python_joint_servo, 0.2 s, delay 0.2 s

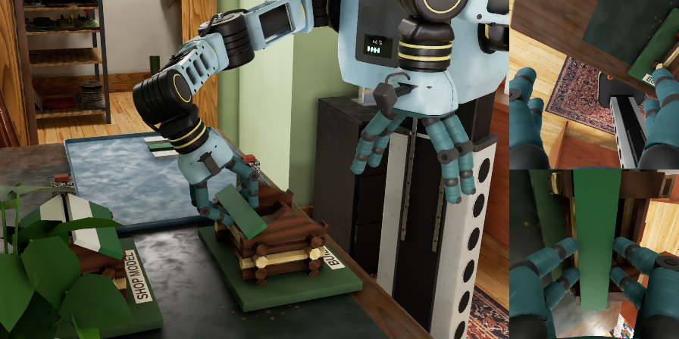R joints 77 6 -80 40 102 -100 -120, 509 -42 115, -46 23 -86, -78 36 51, 33, tips 19 -23 131, 19 26 131, -19 25 131, -19 -24 131. L joints 100 53 -90 92 -83 98 -50, 508 264 254, 0 0 -100, 0 -100 0, 112, tips 19 66 131, 19 -66 131, -19 -66 131, -19 66 131. Torso joints 695. Base. Camera 1165 617 527, -68 -64 -35, -69 72 1
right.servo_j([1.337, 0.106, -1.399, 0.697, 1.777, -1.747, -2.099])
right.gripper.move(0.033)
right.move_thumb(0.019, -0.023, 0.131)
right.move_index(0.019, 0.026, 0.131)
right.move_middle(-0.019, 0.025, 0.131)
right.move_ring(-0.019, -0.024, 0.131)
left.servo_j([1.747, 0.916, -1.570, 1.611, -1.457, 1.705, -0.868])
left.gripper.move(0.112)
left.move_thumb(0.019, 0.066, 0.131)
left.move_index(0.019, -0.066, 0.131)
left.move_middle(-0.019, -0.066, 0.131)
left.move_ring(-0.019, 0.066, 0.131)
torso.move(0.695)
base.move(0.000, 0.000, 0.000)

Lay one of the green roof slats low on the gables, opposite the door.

right.servo_j([1.335, 0.104, -1.400, 0.691, 1.774, -1.745, -2.105])
right.gripper.move(0.042)
right.move_thumb(0.019, -0.028, 0.131)
right.move_index(0.019, 0.032, 0.131)
right.move_middle(-0.019, 0.031, 0.131)
right.move_ring(-0.019, -0.029, 0.131)
